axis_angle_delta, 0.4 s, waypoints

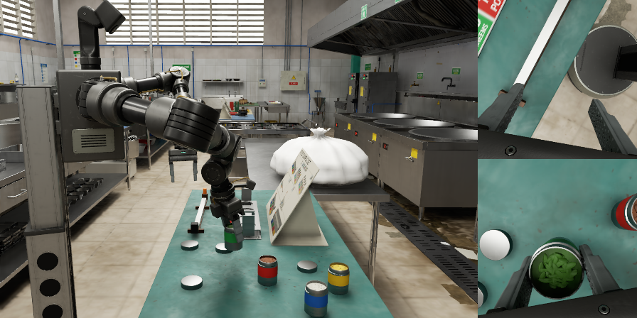R 415 -377 102, 25 5 -97, 19 -98 0, 53. L 377 134 152, -2 -26 -97, -100 6 0, 80. Base. Camera 57 -1423 543, 33 92 -19, 94 -34 0

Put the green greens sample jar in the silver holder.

right position: 2.1 17.0 1.5; rotation: 0.11 0.96 0.25 0.2; gripper: 4.3
left position: 0.0 0.0 0.0
base: 0.0 0.0 0.0
